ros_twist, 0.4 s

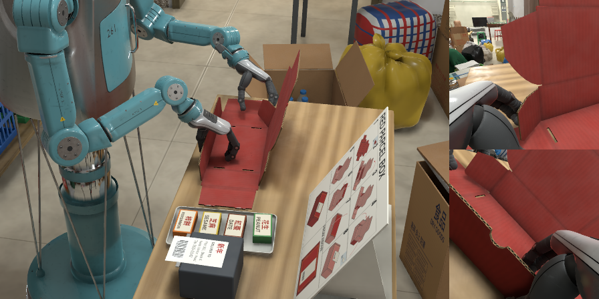R 401 -73 17, 2 1 -100, 99 15 2, 41, tips 15 19 124, 21 73 125, 4 76 125. L 467 141 42, 4 -64 -77, -100 -5 -1, 53, tips 15 -14 124, 21 -82 126, 4 -80 125. Base. Camera 711 -1530 1020, -16 82 -55, 98 19 0

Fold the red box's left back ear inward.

right_twist: {linear: {x: 0.000, y: 0.000, z: 0.000}, angular: {x: 0.00, y: 0.00, z: 0.00}}
right_gripper: {position: 0.038}
right_thumb: {thumb_x: 0.000, thumb_y: 0.000, thumb_z: 0.000}
right_index: {index_x: -0.001, index_y: 0.005, index_z: 0.001}
right_middle: {middle_x: 0.000, middle_y: -0.002, middle_z: 0.001}
left_twist: {linear: {x: -0.023, y: -0.123, z: 0.008}, angular: {x: 0.00, y: 0.00, z: 0.00}}
left_gripper: {position: 0.052}
left_thumb: {thumb_x: 0.000, thumb_y: 0.000, thumb_z: 0.000}
left_index: {index_x: 0.002, index_y: -0.001, index_z: 0.000}
left_middle: {middle_x: 0.000, middle_y: 0.000, middle_z: 0.000}
cmd_vel: {linear: {x: 0.000, y: 0.000}, angular: {z: 0.000}}
